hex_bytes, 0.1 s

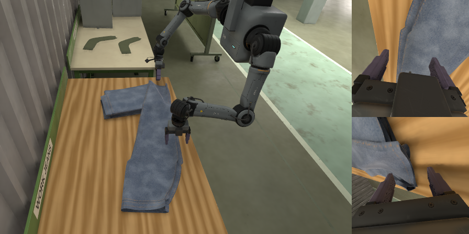R -22 954 1576, 7 79 -61, -9 61 78, 71. L 105 863 848, 5 100 1, -99 5 -11, 92. Base. Camera 1810, 7 64 77, 99 -12 0

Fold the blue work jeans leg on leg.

8047DE85879D8037FE342800800800800800800066800800800
